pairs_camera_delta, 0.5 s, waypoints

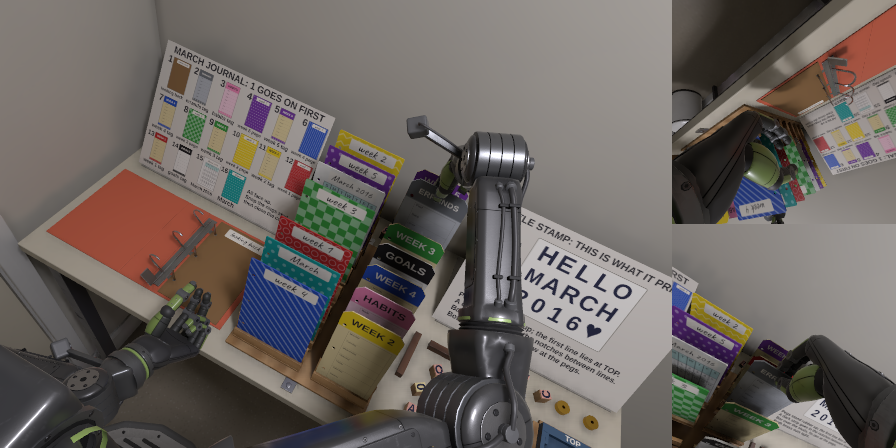R 177 -51 746, -24 53 81, 45 -68 58, 0, tips 15 42 123, 23 53 125, 5 52 124, -10 40 62, -21 39 56. L -242 120 754, 47 -81 36, -10 -45 -89, 31, tips 15 -23 124, 24 -70 126, 6 -70 125, -10 -41 65, -22 -39 59. Base. Camera 824, 19 -61 -77

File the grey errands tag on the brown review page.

R: position x=+23 y=-76 z=-95 rotation rx=+5.1 ry=+2.5 rz=-0.7 thumb thumb_x=+5 thumb_y=+32 thumb_z=-18 index index_x=-4 index_y=-19 index_z=-10 middle middle_x=+0 middle_y=-15 middle_z=-9 ring ring_x=+0 ring_y=+0 ring_z=-4 little little_x=+0 little_y=+1 little_z=-4 | L: position x=+6 y=-24 z=-25 rotation rx=+19.8 ry=+2.9 rz=+1.7 thumb thumb_x=+0 thumb_y=+0 thumb_z=+0 ring ring_x=+0 ring_y=+1 ring_z=+1 little little_x=+0 little_y=+0 little_z=+0 | base forward=+0 left=+0 turn_left=+0.0
